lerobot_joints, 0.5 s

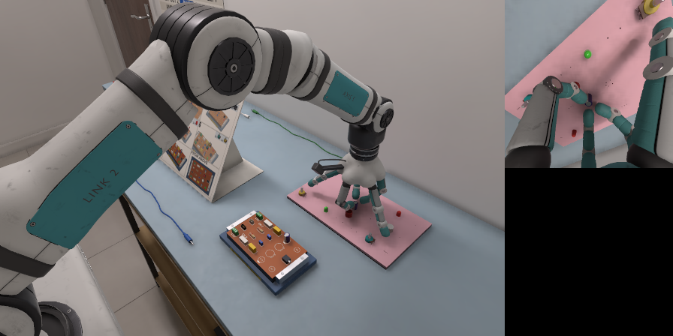R joints 0 56 70 0 54 1, 728 -4 828, 0 0 -100, 100 -3 0, 19, tips 0 -18 133, 113 -36 129, 11 14 133, -11 14 133, -106 -34 135. Torso joints 653. Base. Camera 195 -317 1403, 47 64 -61, 77 -63 -7
{"j1.pos": 0.4, "j2.pos": 55.8, "j3.pos": 70.0, "j4.pos": -0.2, "j5.pos": 53.9, "j6.pos": 1.2, "grip.pos": 12, "thumb_x.pos": 0.0, "thumb_y.pos": -18.0, "thumb_z.pos": 132.7, "index_x.pos": 113.0, "index_y.pos": -36.4, "index_z.pos": 128.8, "middle_x.pos": 10.6, "middle_y.pos": 14.1, "middle_z.pos": 133.1, "ring_x.pos": -10.5, "ring_y.pos": 13.9, "ring_z.pos": 133.0, "little_x.pos": -106.3, "little_y.pos": -34.3, "little_z.pos": 135.1, "t1.pos": 652.8, "forward.pos": 0.0, "left.pos": 0.0, "turn_left.pos": 0.0}

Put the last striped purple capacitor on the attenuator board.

{"j1.pos": 0.4, "j2.pos": 55.9, "j3.pos": 70.0, "j4.pos": -0.2, "j5.pos": 53.7, "j6.pos": 1.2, "grip.pos": 5, "thumb_x.pos": 0.0, "thumb_y.pos": -13.0, "thumb_z.pos": 132.7, "index_x.pos": 113.1, "index_y.pos": -36.4, "index_z.pos": 128.7, "middle_x.pos": 6.6, "middle_y.pos": 10.1, "middle_z.pos": 133.1, "ring_x.pos": -6.5, "ring_y.pos": 9.9, "ring_z.pos": 133.0, "little_x.pos": -112.3, "little_y.pos": -36.2, "little_z.pos": 129.1, "t1.pos": 652.8, "forward.pos": 0.0, "left.pos": 0.0, "turn_left.pos": 0.0}
